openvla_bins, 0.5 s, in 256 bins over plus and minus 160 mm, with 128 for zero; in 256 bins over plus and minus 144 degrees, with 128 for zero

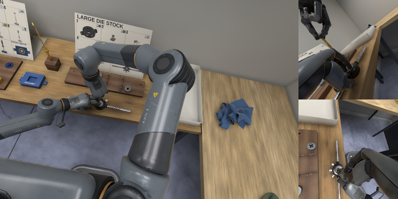R -246 -48 784, -45 6 89, 49 85 19, 0, tips 16 39 123, 24 54 124, 6 54 124, -13 41 57. L -304 33 901, 28 19 94, -84 53 14, 30, tips 17 -24 123, 26 -70 125, 6 -70 125, -13 -40 67. Base. Camera 882, 18 -46 -87

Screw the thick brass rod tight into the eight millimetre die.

127 130 127 119 153 175 0 128 128 128 128 128 128 128 128 128 128 128 128 128 128 128 128 128 128 70 128 128 128 128 128 128 128 128 128 128 128 128 128 128 128
